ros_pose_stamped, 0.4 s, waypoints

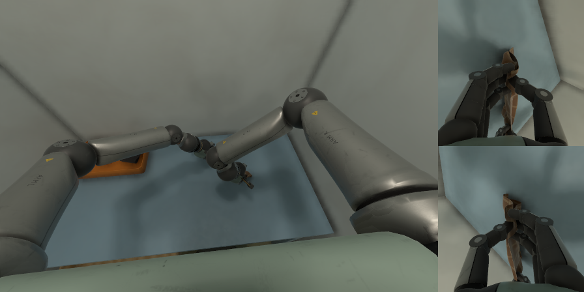R 484 -151 886, 36 -37 -85, -58 63 -52, 0, tips 0 -5 143, 23 4 145, 0 13 147, -23 4 144. L 626 -11 887, 36 -39 -85, 57 -63 53, 0, tips 0 5 143, 23 -3 144, 0 -12 147, -23 -3 144. Base. Head -6 53. Camera 130 -6 1591, 60 -6 -80, -10 -100 0
right_pose: {position: {x: 0.4843, y: -0.1507, z: 0.8858}, orientation: {x: -0.351, y: 0.897, z: -0.249, w: 0.105}}
right_gripper: {position: 0.0000}
right_thumb: {thumb_x: 0.0000, thumb_y: -0.0051, thumb_z: 0.1430}
right_index: {index_x: 0.0230, index_y: 0.0042, index_z: 0.1446}
right_middle: {middle_x: 0.0000, middle_y: 0.0126, middle_z: 0.1471}
right_ring: {ring_x: -0.0230, ring_y: 0.0039, ring_z: 0.1444}
left_pose: {position: {x: 0.6256, y: -0.0109, z: 0.8874}, orientation: {x: 0.896, y: 0.347, z: 0.102, w: 0.256}}
left_gripper: {position: 0.0000}
left_thumb: {thumb_x: 0.0000, thumb_y: 0.0049, thumb_z: 0.1428}
left_index: {index_x: 0.0230, index_y: -0.0035, index_z: 0.1442}
left_middle: {middle_x: 0.0000, middle_y: -0.0118, middle_z: 0.1473}
left_ring: {ring_x: -0.0230, ring_y: -0.0030, ring_z: 0.1443}
base: {forward: 0.0000, left: 0.0000, turn_left: 0.000}
head: {pan: -0.099, tilt: 0.919}

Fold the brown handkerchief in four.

right_pose: {position: {x: 0.4636, y: -0.1286, z: 0.8665}, orientation: {x: -0.349, y: 0.892, z: -0.266, w: 0.112}}
right_thumb: {thumb_x: 0.0000, thumb_y: 0.0019, thumb_z: 0.1398}
right_index: {index_x: 0.0230, index_y: 0.0039, index_z: 0.1445}
right_middle: {middle_x: 0.0000, middle_y: 0.0036, middle_z: 0.1439}
right_ring: {ring_x: -0.0230, ring_y: 0.0029, ring_z: 0.1439}
left_pose: {position: {x: 0.6055, y: 0.0104, z: 0.8691}, orientation: {x: 0.890, y: 0.346, z: 0.107, w: 0.277}}
left_thumb: {thumb_x: 0.0000, thumb_y: -0.0018, thumb_z: 0.1397}
left_index: {index_x: 0.0230, index_y: -0.0029, index_z: 0.1440}
left_middle: {middle_x: 0.0000, middle_y: -0.0035, middle_z: 0.1446}
left_ring: {ring_x: -0.0230, ring_y: -0.0026, ring_z: 0.1437}
